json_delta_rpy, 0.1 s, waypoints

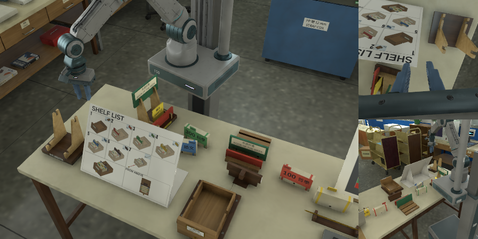R 603 -60 1079, 1 0 -100, 43 -90 0, 28. Base. Camera 1182 871 1930, -57 -45 -69, -61 79 -2

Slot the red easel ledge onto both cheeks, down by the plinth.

{"arm": {"position": {"x": -55.6, "y": 91.3, "z": 2.1}, "rotation": {"roll": 0.2, "pitch": 0.4, "yaw": 13.6}}, "base": {"forward": 0.5, "left": 0.0, "turn_left": 0.0}}
